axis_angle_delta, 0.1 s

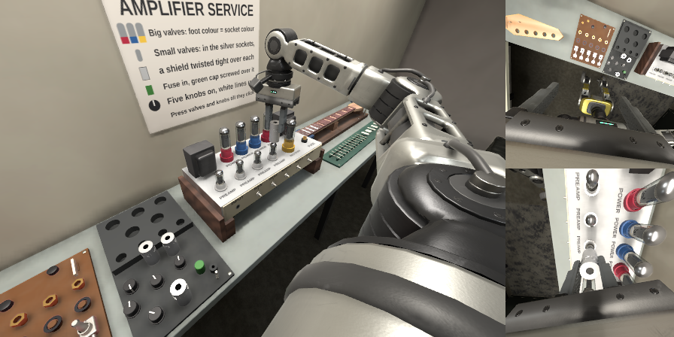R 408 -507 239, 0 0 -100, 99 17 0, 30. L 373 155 578, 0 0 -100, 0 -100 0, 110. Base. Head -48 38. Camera 98 -64 497, 53 -59 -61, -74 -67 0

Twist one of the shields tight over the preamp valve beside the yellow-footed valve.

right position: 0.0 0.0 -0.3; gripper: 2.6
left position: 0.0 0.0 0.0
base: 0.0 0.0 0.0
